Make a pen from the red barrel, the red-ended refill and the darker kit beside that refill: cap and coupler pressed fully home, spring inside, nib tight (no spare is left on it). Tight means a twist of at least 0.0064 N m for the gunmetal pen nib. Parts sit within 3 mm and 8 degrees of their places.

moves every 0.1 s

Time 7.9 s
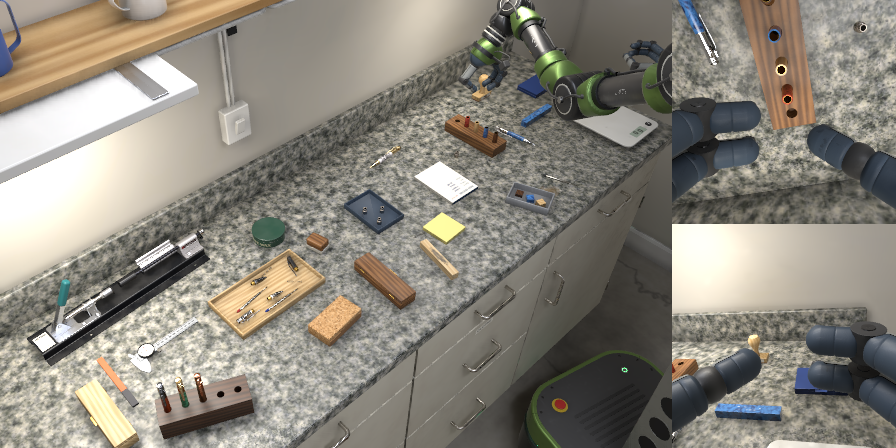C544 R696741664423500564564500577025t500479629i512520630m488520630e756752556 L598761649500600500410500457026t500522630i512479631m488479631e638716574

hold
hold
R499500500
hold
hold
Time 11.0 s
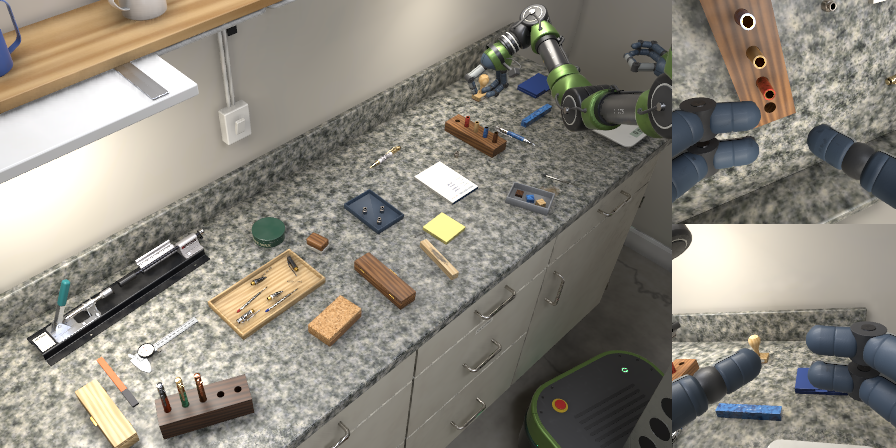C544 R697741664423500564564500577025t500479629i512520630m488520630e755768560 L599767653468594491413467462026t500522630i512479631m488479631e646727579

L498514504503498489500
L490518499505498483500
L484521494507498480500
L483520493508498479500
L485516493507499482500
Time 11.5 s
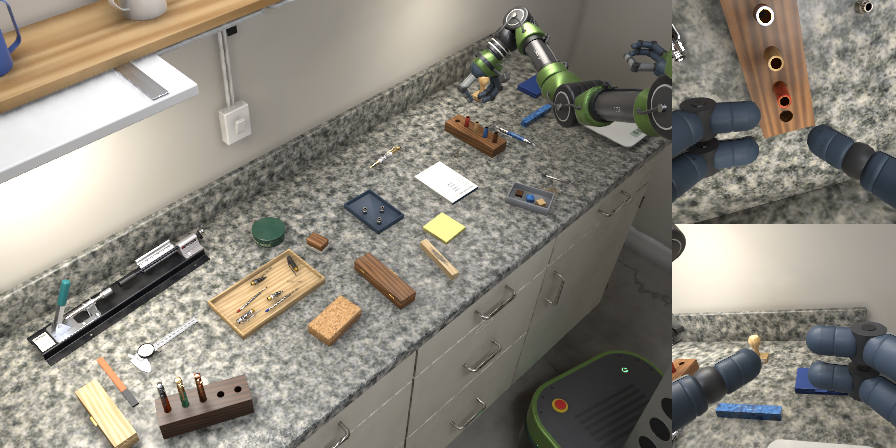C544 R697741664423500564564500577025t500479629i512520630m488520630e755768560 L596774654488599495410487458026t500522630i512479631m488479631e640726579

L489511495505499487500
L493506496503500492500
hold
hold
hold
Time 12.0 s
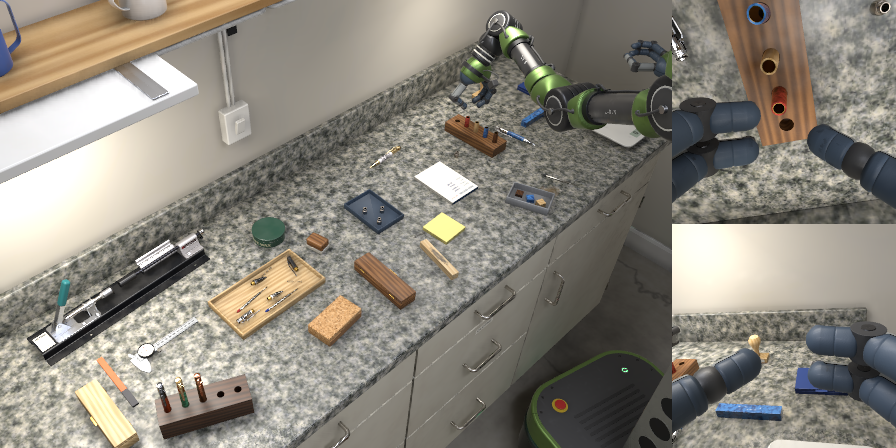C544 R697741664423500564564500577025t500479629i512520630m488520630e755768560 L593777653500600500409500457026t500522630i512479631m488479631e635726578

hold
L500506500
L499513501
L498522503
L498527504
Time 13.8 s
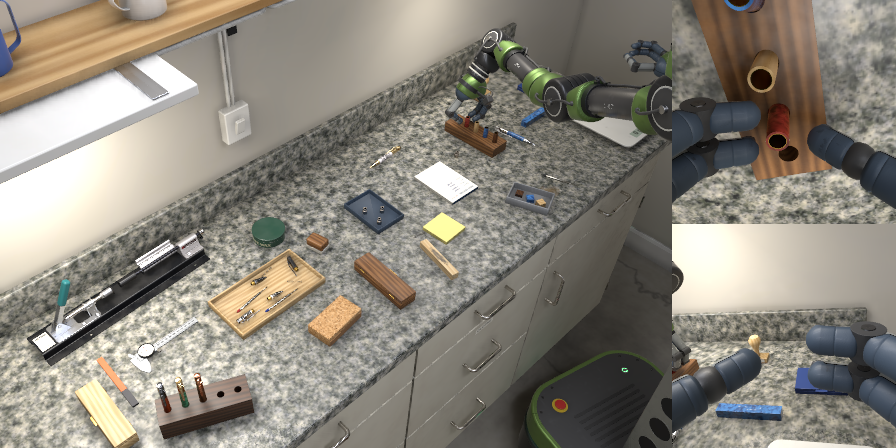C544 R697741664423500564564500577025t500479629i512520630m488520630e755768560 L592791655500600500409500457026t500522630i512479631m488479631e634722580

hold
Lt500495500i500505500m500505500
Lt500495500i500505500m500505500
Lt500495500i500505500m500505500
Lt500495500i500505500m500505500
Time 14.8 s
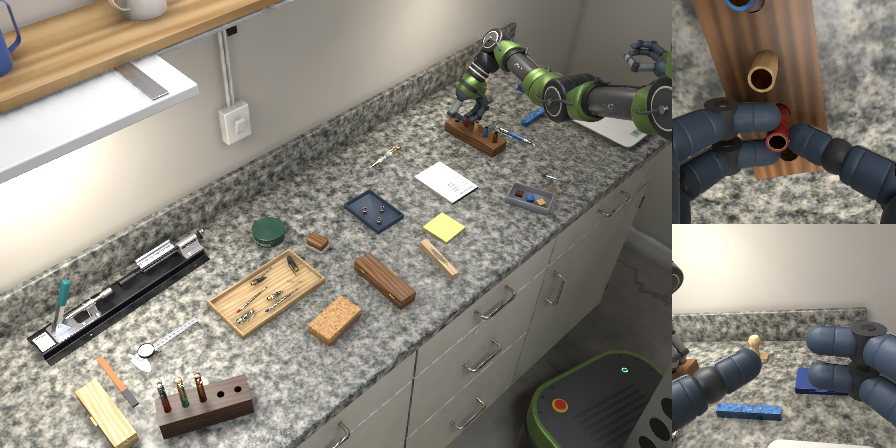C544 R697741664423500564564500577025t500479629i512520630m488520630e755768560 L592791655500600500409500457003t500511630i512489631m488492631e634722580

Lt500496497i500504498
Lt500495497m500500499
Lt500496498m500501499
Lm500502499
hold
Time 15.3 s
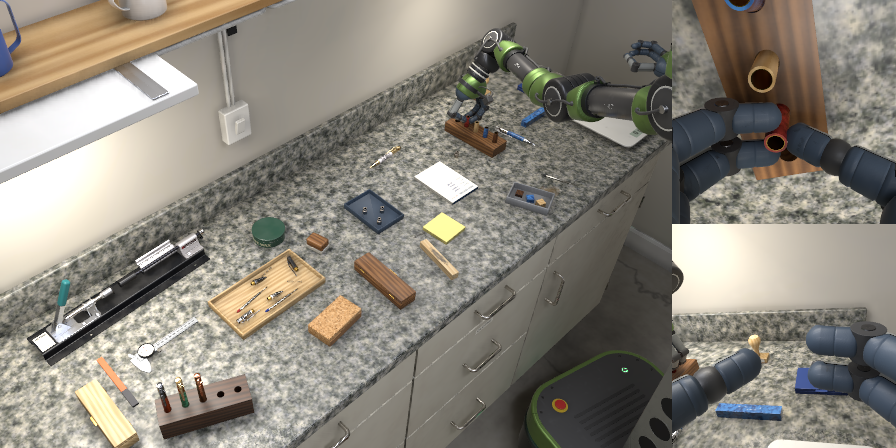C544 R697741664423500564564500577025t500479629i512520630m488520630e755768560 L593791655500600500409500457002t500509629i512490631m488491631e634722580

hold
L500496498
L500493498
L500486498
L501480499m500503498
L504473500500501500500
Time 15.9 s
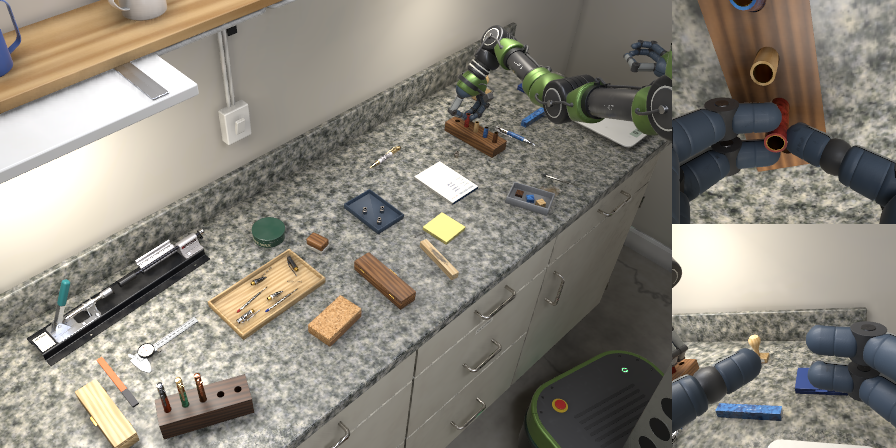C544 R697741664423500564564500577025t500479629i512520630m488520630e755768560 L592789655500600500409500457002t500509629i512490631m488491631e634723580

L510469502500504500500
L522466505500509501500i500504498m500502499
L534466509499515501500
L546469511499520501500
L554475512499523501500
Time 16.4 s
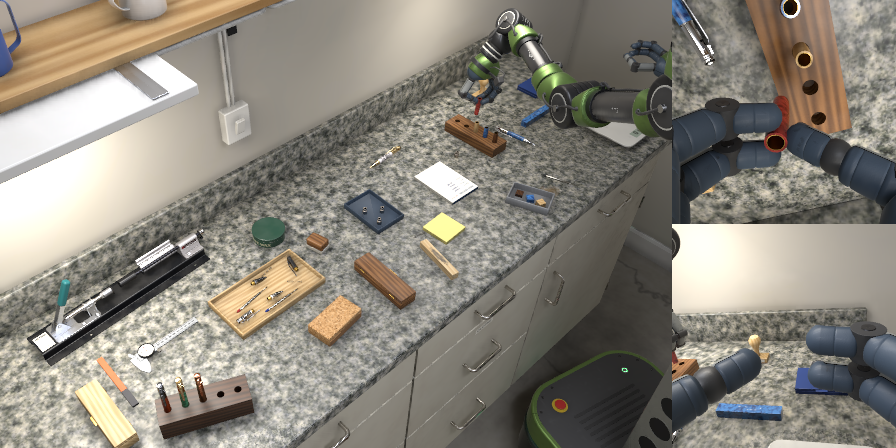C544 R696741664423500564564500577025t500479629i512520630m488520630e755768560 L601775658499600500405499470001t500509629i512490631m488492630e639726579

L557482509499525502500t500496498
L557487507499526502500
L557492505499527502500
L557493504500527502500
L557492504500527501500
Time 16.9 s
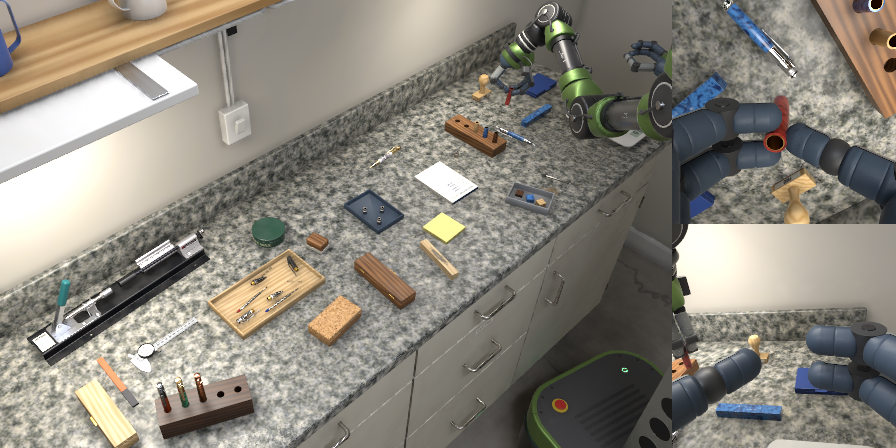C544 R697741664423500564564500577025t500479629i512520630m488520630e755768560 L621771660496600499400496500001t500509629i512490631m488492630e651733576

L557487505500527501500
L556480507500526500500
L555473508499526499500
L553466508499526498500
L550460508499527498500
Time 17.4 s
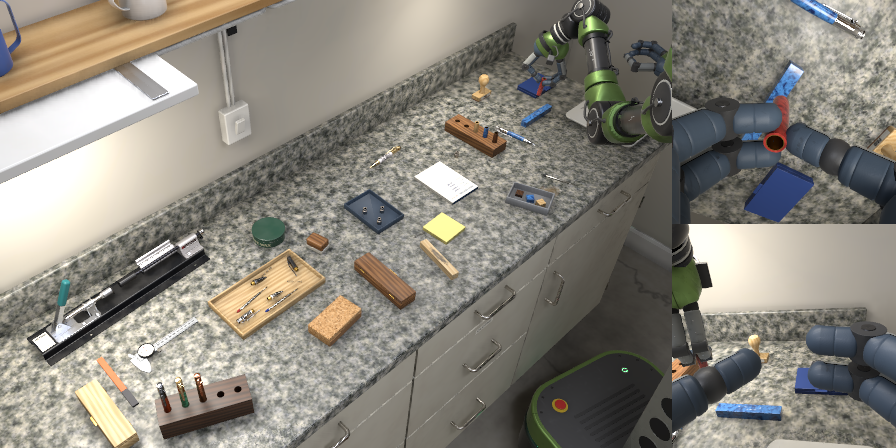C544 R697741664423500564564500577025t500479629i512520630m488520630e755768560 L645763664496600500408496538001t500509629i512490631m488492630e661735575

L547456508499527498500
L545454508499527498500
L545456507499526497500
L545460506499526497500
L549466506500526498500
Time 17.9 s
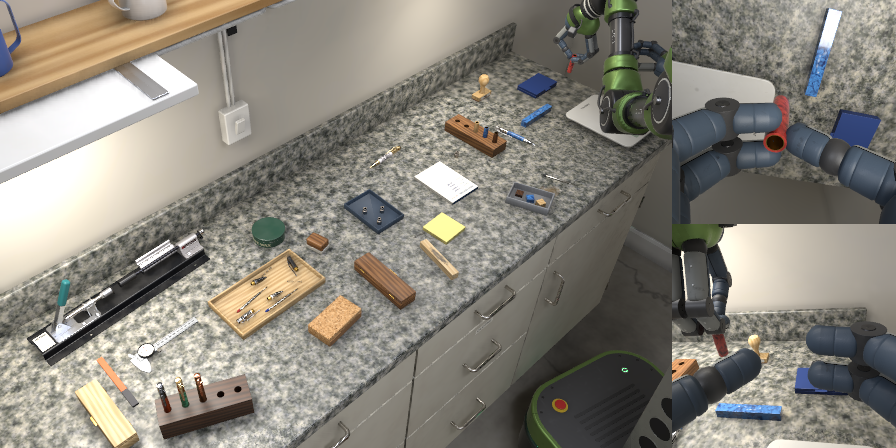C544 R697741664423500564564500577025t500479629i512520630m488520630e755768560 L663747667498600499427499568001t500509629i512490631m488492630e668730578

L554472506500527498500
L559478506501526499500
L560483505501524499500
L552488504501519499500
L540492502500514499500
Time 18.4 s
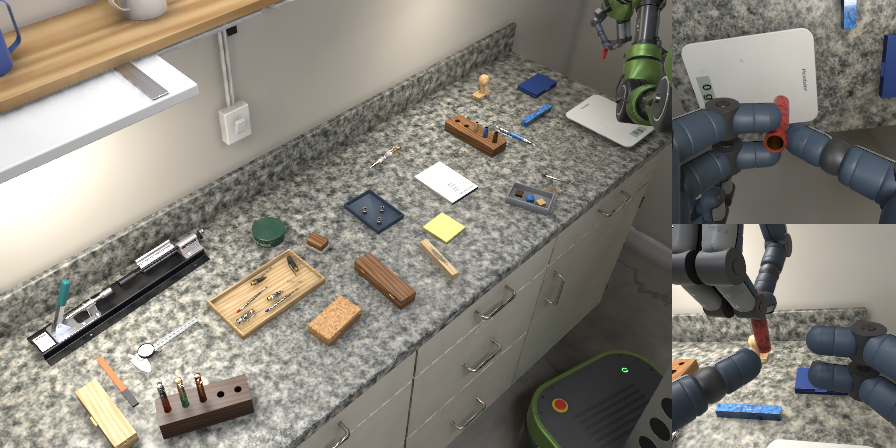C544 R697741664423500564564500577025t500479629i512520630m488520630e755768560 L685738669499600500453500589001t500509629i512490631m488492630e676725580

L524495500500509499500
L512497499
hold
hold
hold
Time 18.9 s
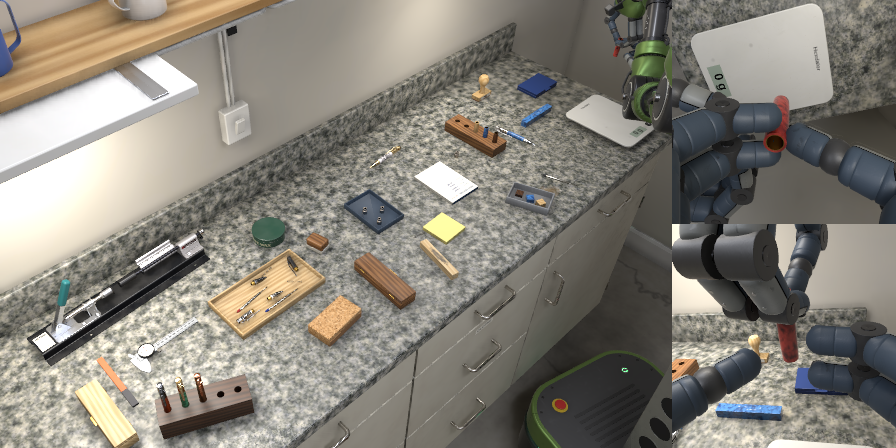C544 R697741664423500564564500577025t500479629i512520630m488520630e755768560 L691737670500600500461500592001t500509629i512490631m488492630e679723580

B500501500
B498506500
B496517501
B493530502
B490542503
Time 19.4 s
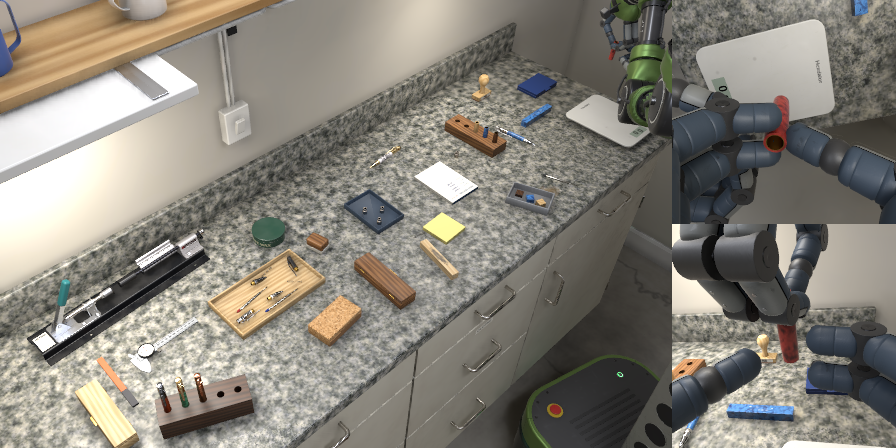C544 R690741659423500563563500577025t500479629i512520630m488520630e750768555 L685738665500600499460501592001t500509629i512490631m488492630e674724576

B488551504
B486558505
B485562505
B485564504
B485562504
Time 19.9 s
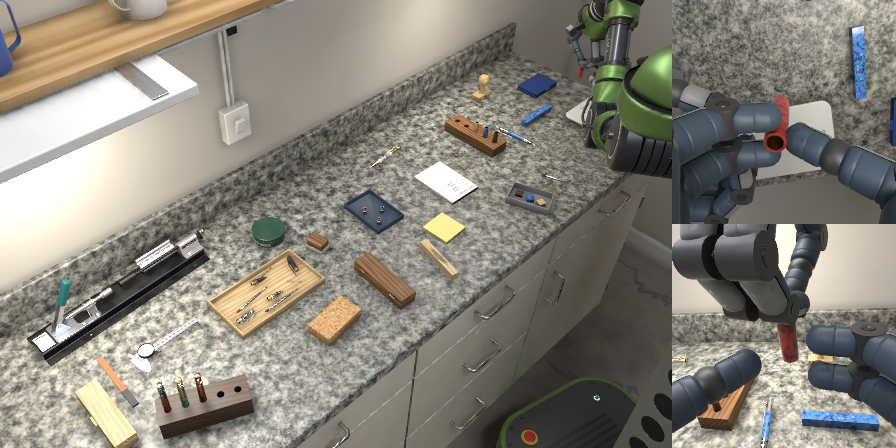C544 R663741636422500562562500578025t500479629i512520630m488520630e726768535 L657737641500600500459500591001t500509629i512490631m488492630e649723554

B486559504
B487553504
B490544503
B492534503
B495522502
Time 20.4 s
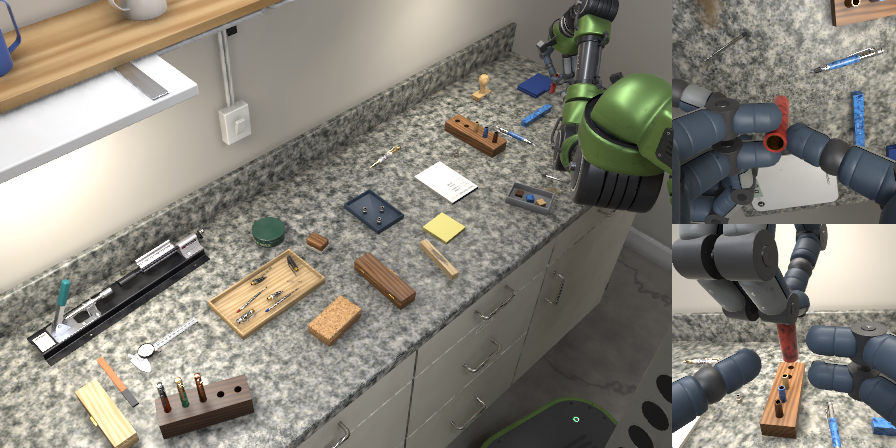C544 R642740618421500561561499579025t500479629i512520630m488520630e706768517 L636737623501600500458500591001t500509629i512490631m488492630e629723536

B497510501
B498507501
B497515501
B495528502
B492541503
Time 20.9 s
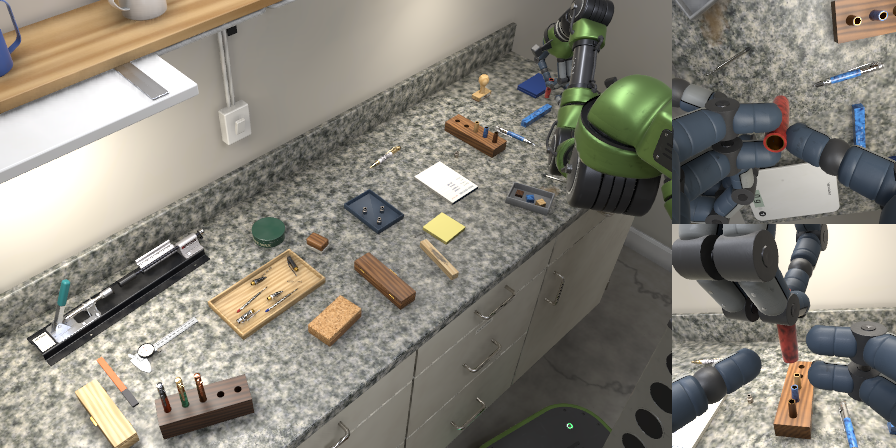C544 R637741614421500561561500579025t500479629i512521630m488521630e699768512 L631738619499600499457501590001t500509629i512490631m488492630e622723530

B489552504
B488559504
L499498497 B487563505
B487564505
B487563505
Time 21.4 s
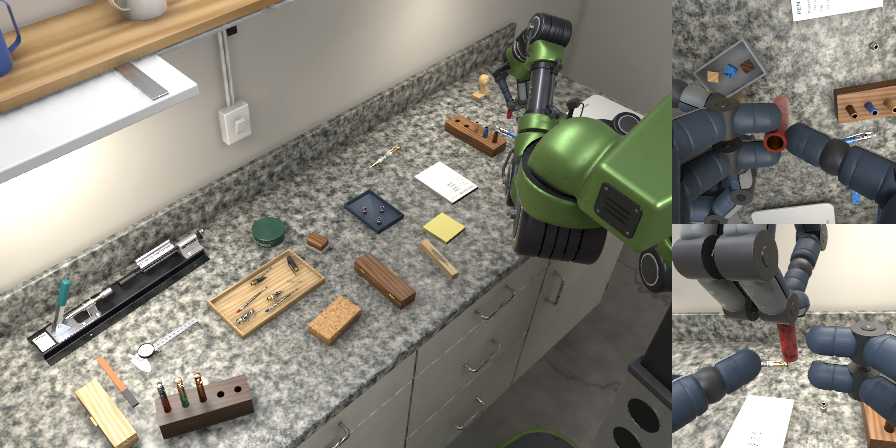C544 R608741590420500559559500580025t500479629i512520630m488520630e675768491 L602737595500600500456500590001t500509629i512490631m488492630e597723508

B488560505
B488554504
B490546504
B492537503
B495525502
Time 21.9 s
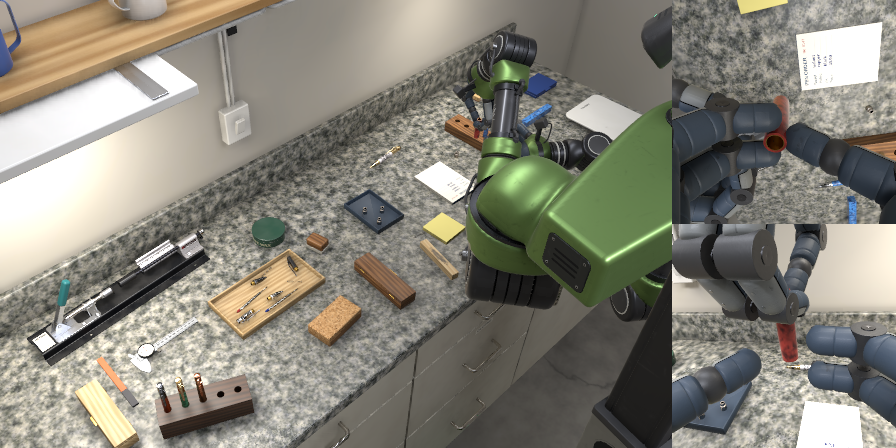C544 R587740571419500558558499581025t500479629i512520630m488520630e654768473 L581737576501600500454500589001t500509629i512490631m488492630e576723488

B498512501
B499507501
B498513501
B495526501
B493539502
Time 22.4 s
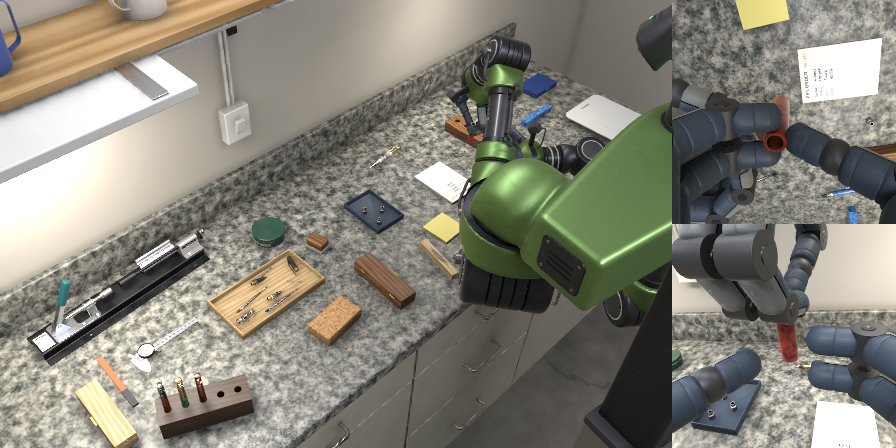C544 R584742569419500558558501581025t500479629i512521630m488521630e648768467 L578738574499600499454501589001t500509629i512490631m488492630e570723482

R492496490 B491550503
B490557504
B489562505
B489564505
B489563504
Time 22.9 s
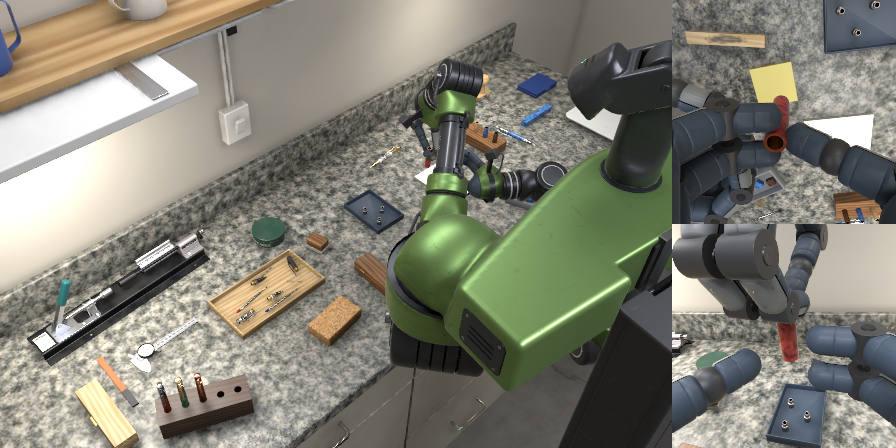C544 R554741543418500557557500582025t500479629i512521630m488521630e624768447 L548737548500600500453500588001t500509629i512490631m488492630e546723461

B489560504
B490555504
B491547503
B493537502
B495525502
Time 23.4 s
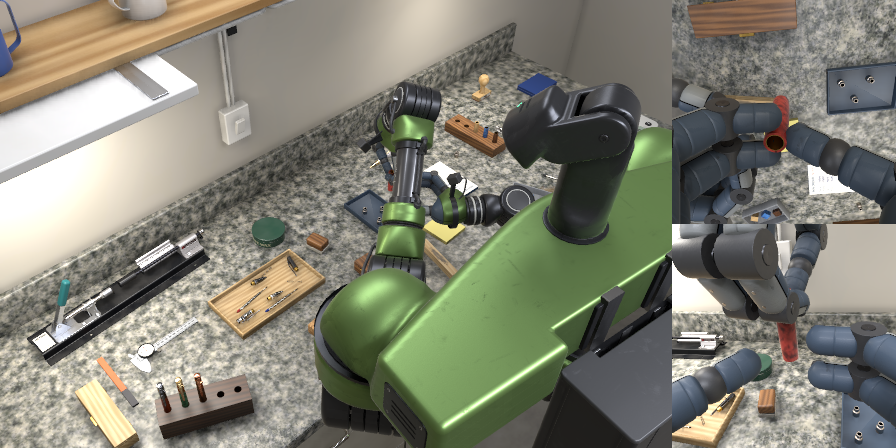C544 R534740525417500556556499583025t500479629i512521630m488521630e604768428 L528737531501600500452500588001t500509629i512490631m488492630e526723441

B498512501
hold
hold
hold
hold
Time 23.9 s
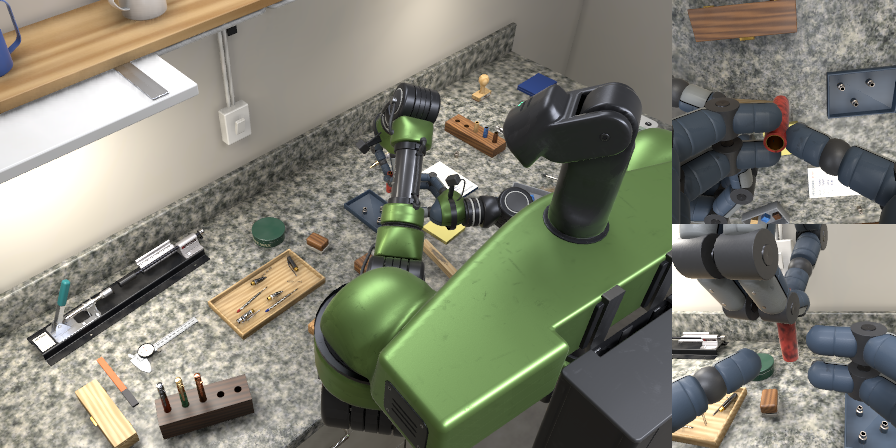C544 R534741525417500556556500583025t500479629i512521630m488521630e602768427 L528738530500600499452500587001t500509629i512490631m488492630e524723439

hold
hold
hold
hold
hold
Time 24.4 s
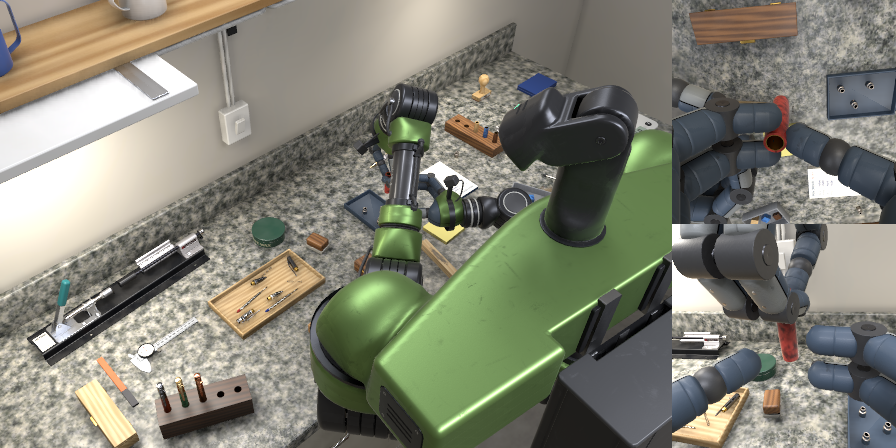C544 R532741524417500556556500583025t500479629i512521630m488521630e602768426 L526737529500600500452500587001t500509629i512490631m488492630e523723439

hold
hold
hold
hold
R502504503500499499500 L496503499
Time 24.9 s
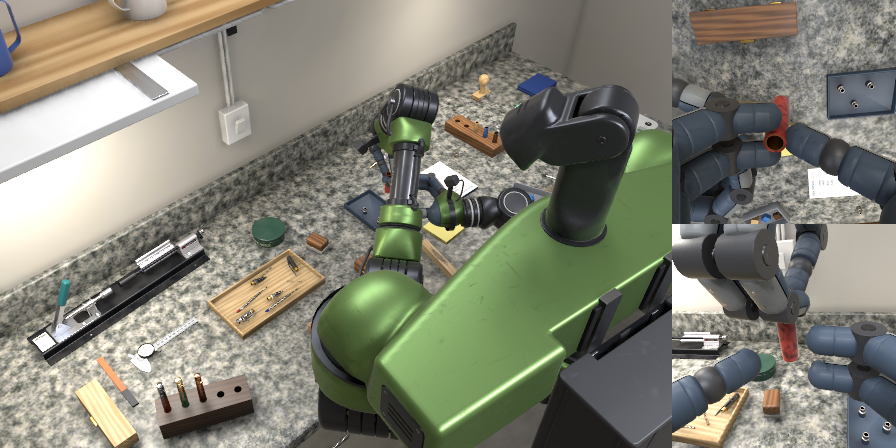C544 R533741524417500556556500583025t500479629i512521630m488521630e602768426 L527737529500600500452500587001t500509629i512490631m488492630e523723439

R504511508500498499500 L492509500
R507522516500496498500 L485518501
R507531521499495498500 L479526502501500501500
R501536519 L478532502
R493536512500497500500 L482535500
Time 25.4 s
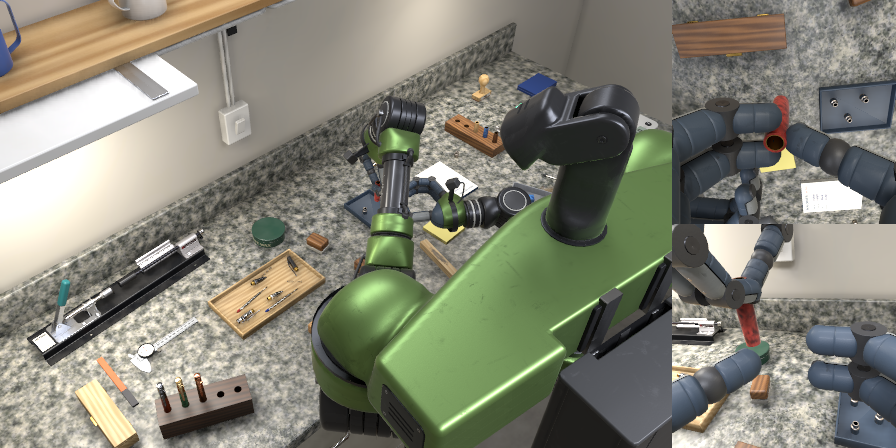C544 R534751531414502552552499586025t500479629i512521630m488521630e601767432 L521746531500600500451500587001t500509629i512490631m488492630e520726438

R488534496500501501500 L495534496
R487530481501504502500 L509531492
R491523473500506502500 L516524490
R496516473501505501500 L517517490500500499500
R499509481 L512510493
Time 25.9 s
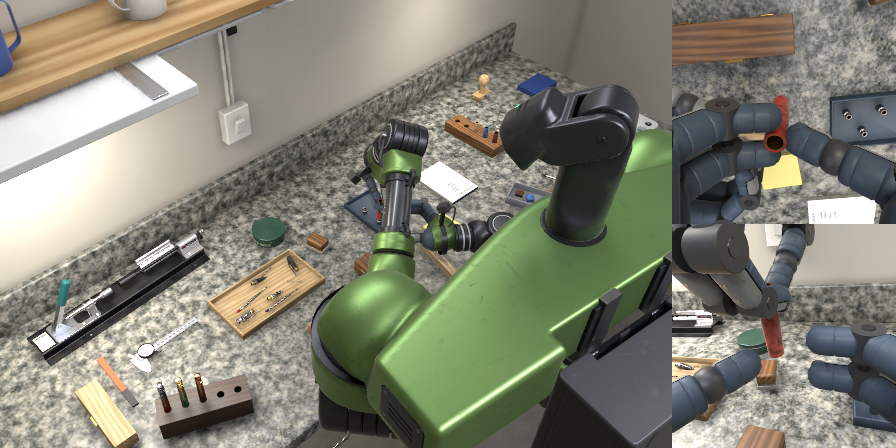C544 R531761525417500555555500583025t500479629i512521630m488521630e602768425 L524756528500600500452500587001t500509629i512490631m488492630e521732433

R500505490500502500500
R499502496
R499500498
hold
hold
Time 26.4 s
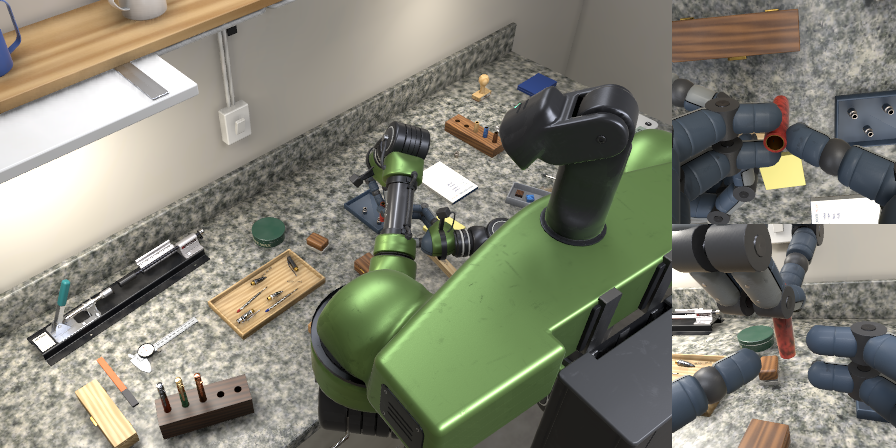C544 R531762524417500556556500583025t500479629i512521630m488521630e602768421 L525757528500600500451500587001t500509629i512490631m488492630e521733433

hold
hold
R496499501502500500500
R492500504504500500500
R488500507505500500500
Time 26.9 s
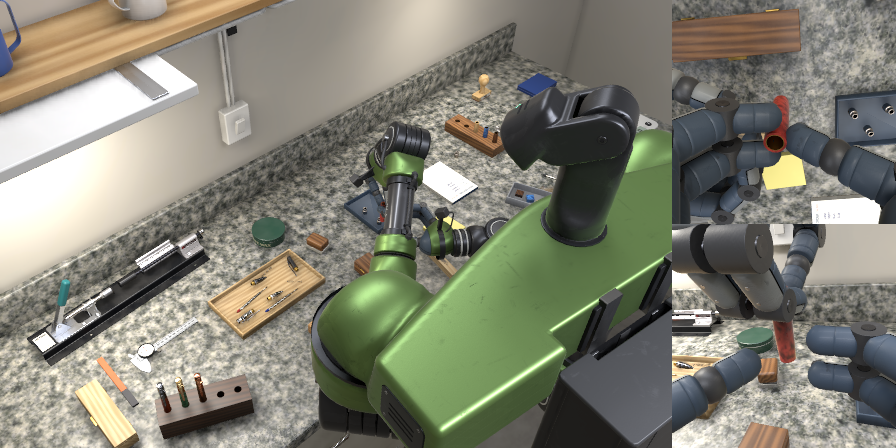C544 R529762524417499556556498583025t500479629i512521630m488521630e602768422 L525757528500600500451500587001t500509629i512490631m488492630e521733433

R486500508505500500500
R486499508
R486498508
R488498507
R490499505
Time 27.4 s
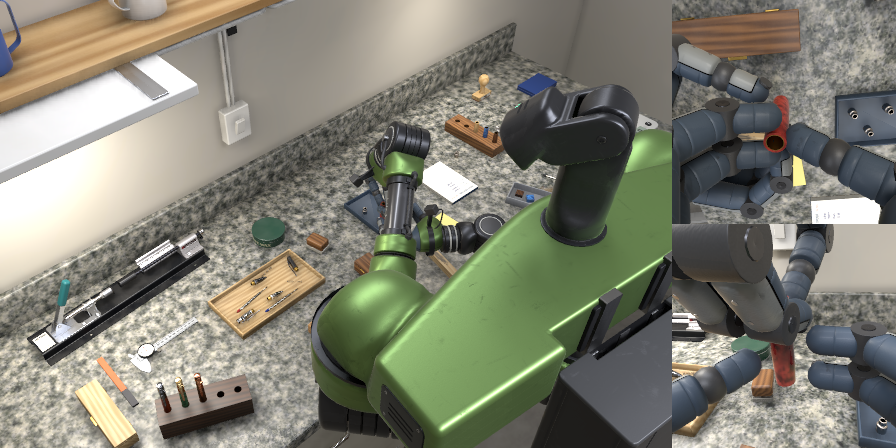C544 R524762528417497556556496582025t500479629i512521630m488521630e601768427 L525757528500600500451500587001t500509629i512490631m488492630e521733433

hold
R496499500
hold
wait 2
Rt500505500i500495500m500495500
hold
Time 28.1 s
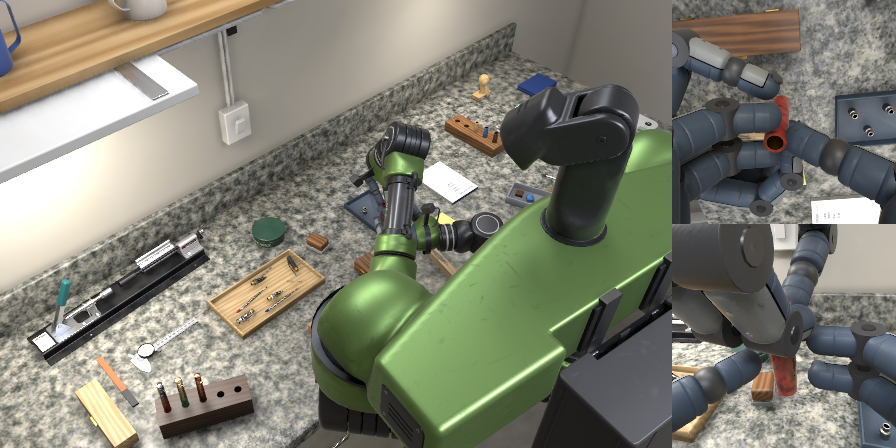C544 R523762529417497556556496583024t500479629i512520630m488520630e601767428 L525757528500600500451500587001t500509629i512490631m488492630e521733433

Rt500505500i500495500m500495500
Rt500505500i500495500m500495500
Rt500505500i500495500m500495500
Rt500505500i500495500m500495500
Rt500501500i500499500m500499500
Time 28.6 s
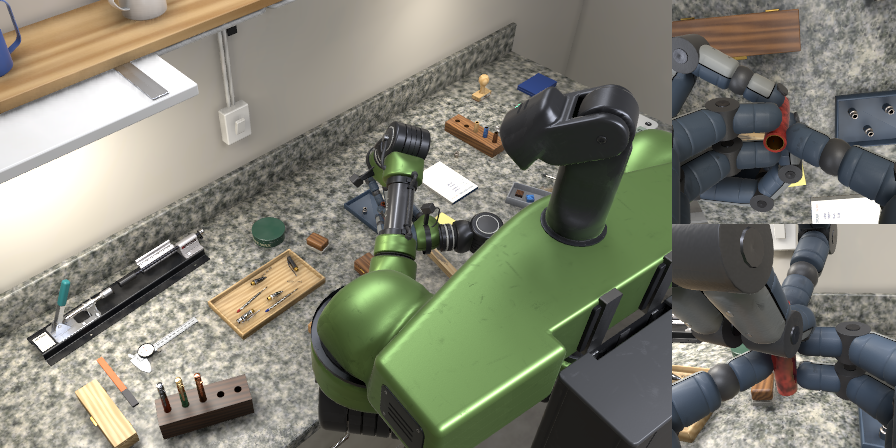C544 R523762529417497556556496583010t500486630i512513631m488513631e601767428 L525757528500600500451500587001t500509629i512490631m488492630e521733433

Rt500502498i500499499m500499499
Rt500504497i500497498m500497498
Rt500505497
Ri500496498m500496498
hold
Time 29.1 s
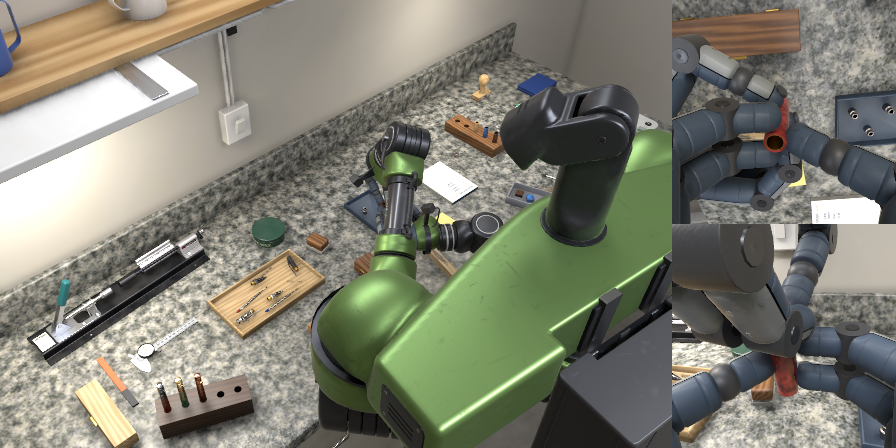C544 R523762529417497556556496583009t500487629i512513631m488513630e601767428 L525757528500600500452500587001t500509629i512490631m488492630e521733433

hold
Lt500498498i500502498m500501499
Lt500503499i500498499m500497500
Lt500509500i500493500m500491500
Lt500511500i500492500m500490500
Lt500509501i500492501m500491501
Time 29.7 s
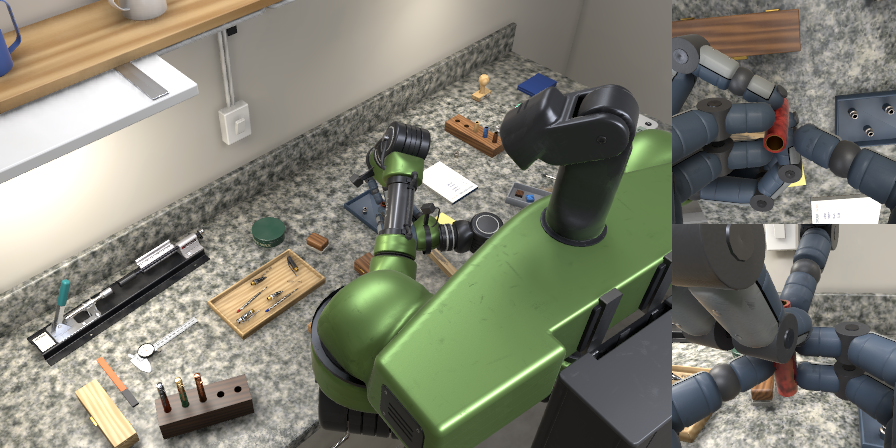C544 R523762529417497556556496583009t500487629i512513630m488513630e601767428 L525757528500600500451500587014t500516629i512485630m488485630e521733433

Li500496500
Lt500501500m500498500
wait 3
L500496498t500499500i500501500m500501500
L500492498t500497498i500502499m500502499
L500484499t500499500i500501500m500501500
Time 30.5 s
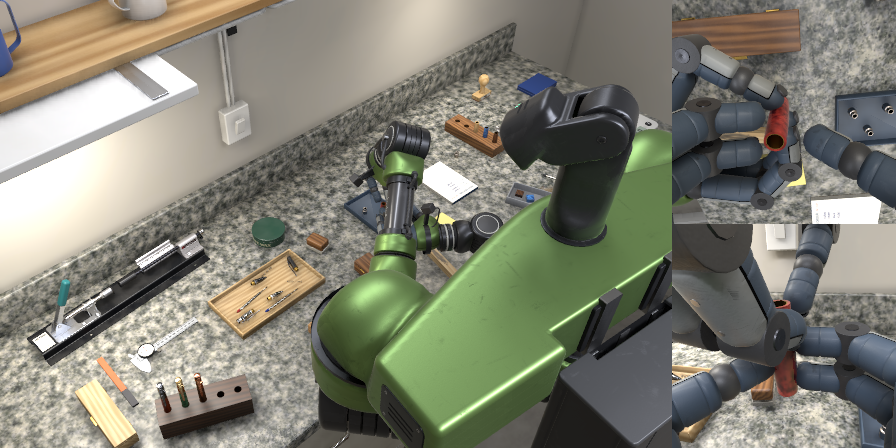C544 R523762529417497556556496583009t500487629i512513630m488513630e601767428 L525757528500600500451500587021t500519629i512482630m488481630e521733433

L498478498t500498499i500502499m500502499
L490474498t500500501i500501500m500500501
L480473496500499500500t500498499i500502499m500502499
L464479494500498500500t500501501i500500501m500500501
L450488492500496500500
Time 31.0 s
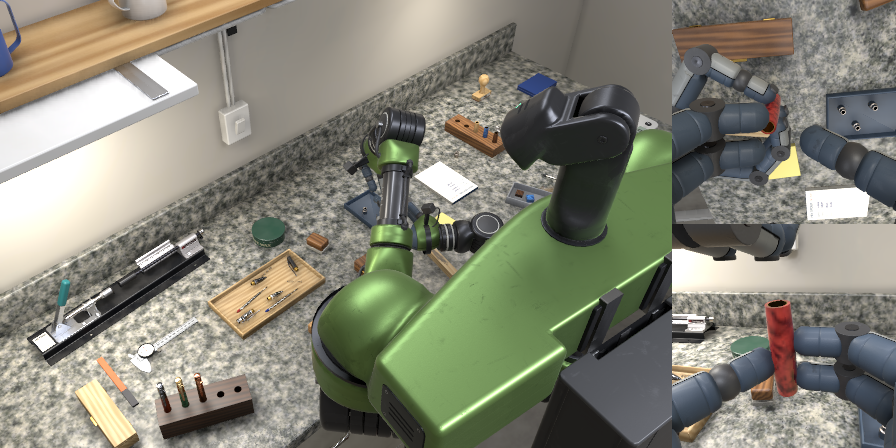C544 R523762529417497556556496583009t500487629i512513630m488513630e601767428 L520748528500600500451500587017t500518628i512484630m488483630e519730435

L442504490500496500500t500501501i500499501
L440519488500495500500
R500499499499499500500 L443532486500496500500
R501499498499497500500 L445540485499496501500
R501499498497495500500 L445543485499496501500
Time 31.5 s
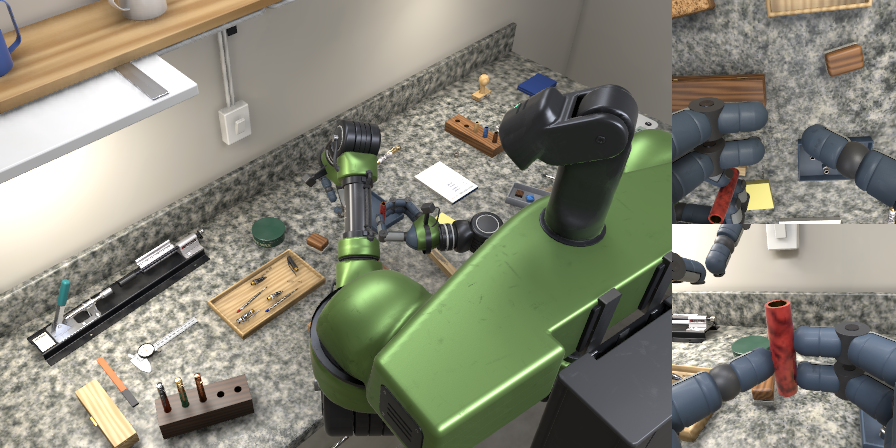C544 R523762529417497556556496583009t500487629i512513630m488513630e601767428 L498755524500600500446500584019t500519629i512483631m488482631e509736431

R500499497496493500500 L444543484500495500500
R500499498496493500500 L442541483500495500500
R500499498497494500500 L440539482500495500500
R500499498 L441540481500496500500
L443541481501496500500
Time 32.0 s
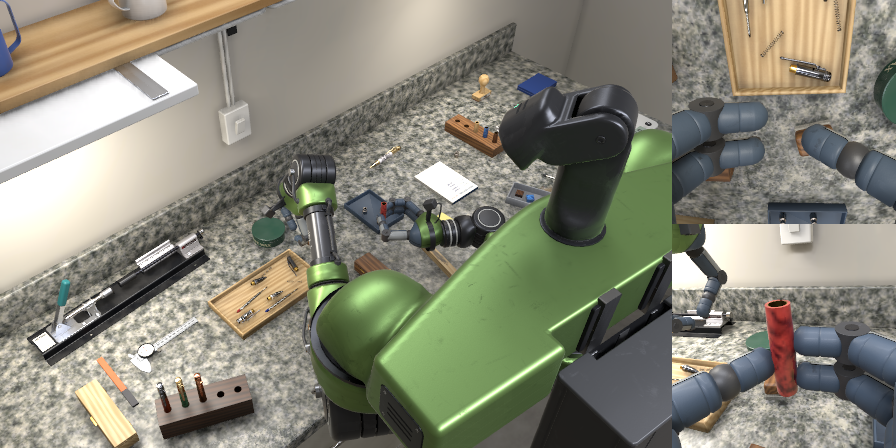C544 R523762528413500549549500587009t500487629i512513630m488513630e600767432 L476771519500600499441501581019t500519629i512483631m488482631e500742424

L445543480501496500500
L447544479501496501500
L453543481501496501500
L460540483
L472532487501497500500
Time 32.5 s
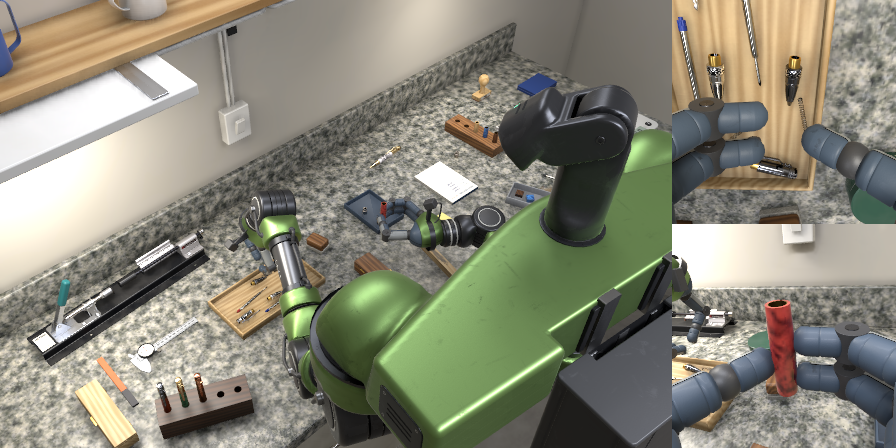C544 R523762528412500548548500588009t500487629i512513630m488513630e600767432 L456788512500600500437500578019t500519629i512483631m488482631e493747417

L483523491
L493513495500499500500
hold
hold
L500500499
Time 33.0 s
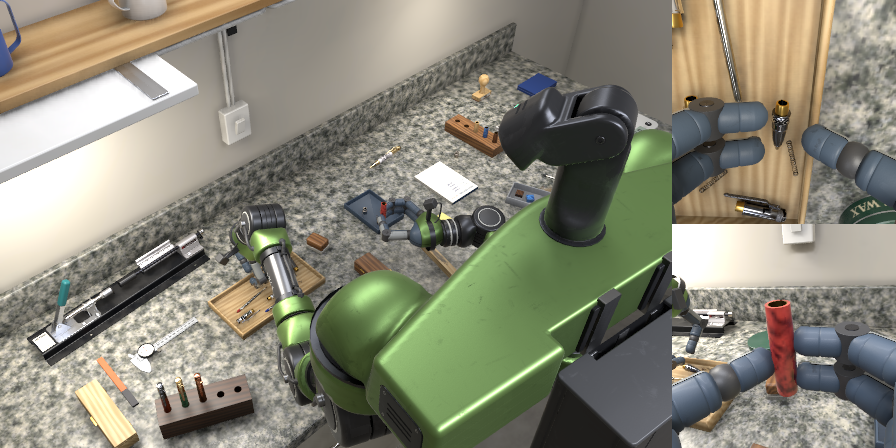C544 R523762528412500548548500588009t500487629i512513630m488513630e600767432 L451794510500600500436500577019t500519629i512483631m488482631e491747415

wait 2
L502501501
L505502502t500498499i500502499m500502499
L509504504t500498500i500502500m500503500
L510506505t500498499i500502499m500502499
L508508504t500497499i500503499m500503499
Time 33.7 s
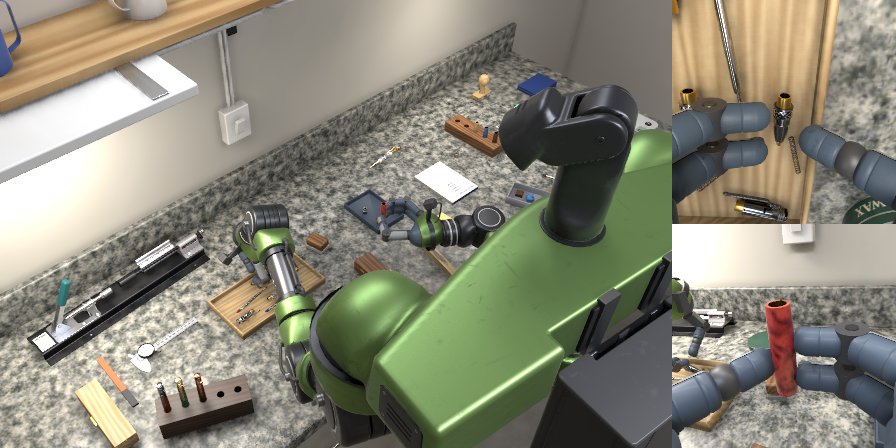C544 R523762528412500548548500588009t500487629i512513630m488513630e600767432 L453796512500600500436500577016t500517629i512484630m488484630e492747416

L506509501t500499500i500501500m500501500
L504508499500501500500t500498499i500502499m500502499
L503507497t500501501i500499501m500499501
L503506496
L503505495m500499501
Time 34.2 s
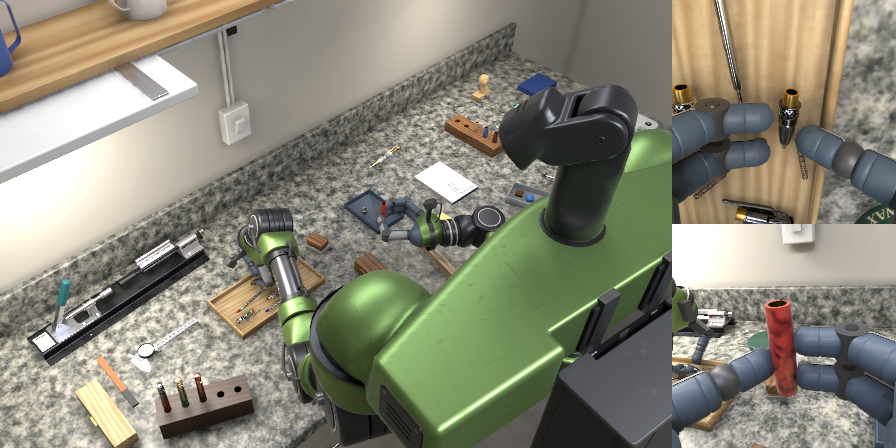C544 R523762528412500548548500588009t500487629i512513630m488513630e600767432 L455799512500600500436500577014t500516629i512485630m488485630e493747416

L503504495
L502504496
L501504497
L501505498t500501501
hold
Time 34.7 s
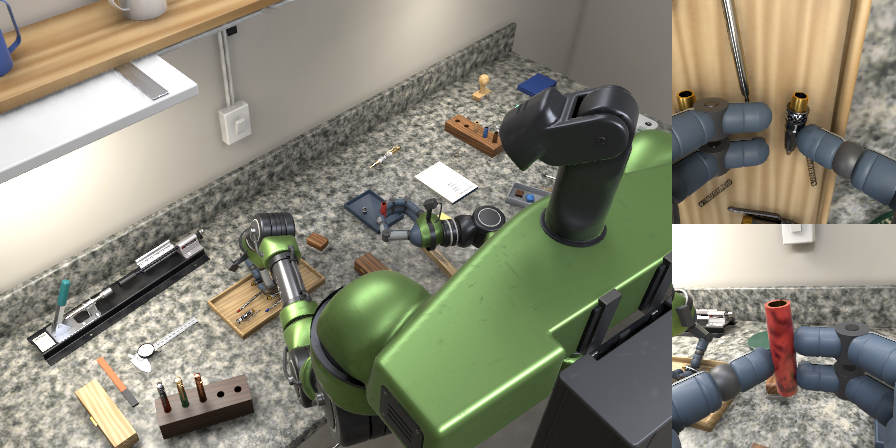C544 R523762528412500548548500588009t500487629i512513630m488513630e600767432 L456800511500600500436500577014t500516629i512485631m488485631e493748415

hold
Lt500502502
hold
hold
L500501498
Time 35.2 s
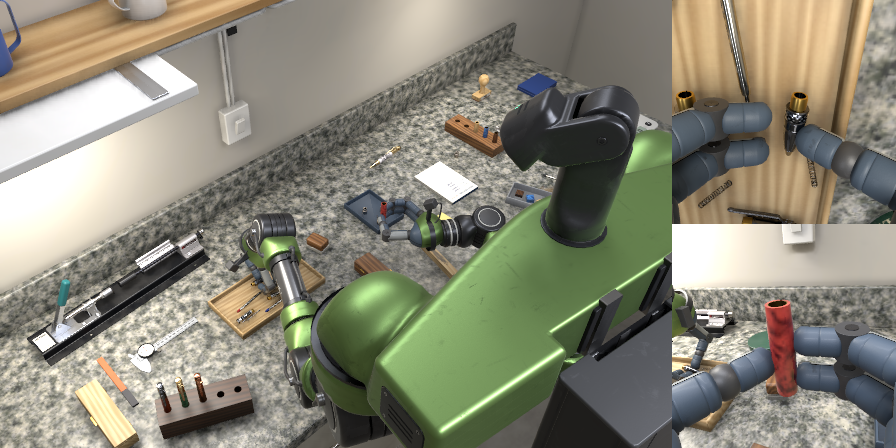C544 R523762528412500548548500588009t500487629i512513630m488513630e600767432 L456800511500600500436499577013t500515629i512485631m488485631e493748415

L500499498t500503503
L499497498
L499496499
L498497500
L498499501t500502501
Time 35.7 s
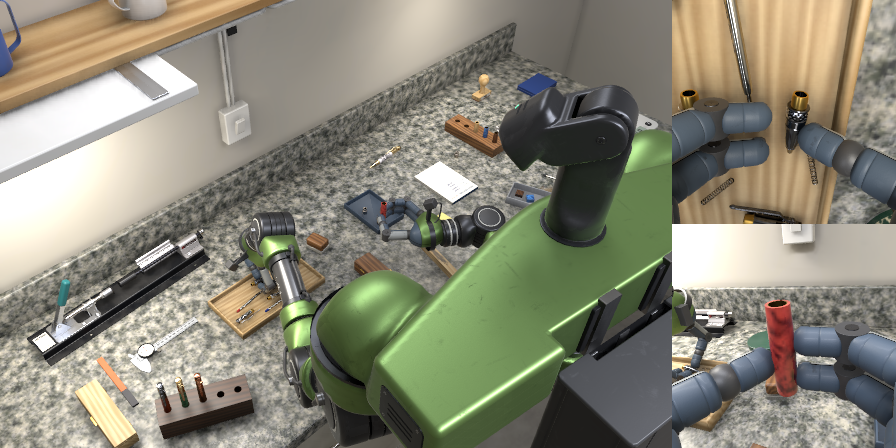C544 R523762528412500548548500588009t500487629i512513630m488513630e600767432 L456800511500600500436500577015t500517631i512485631m488485631e493748415

L499500500
L500501499t500501500
L501502498
L501502497t500501499
L501502497
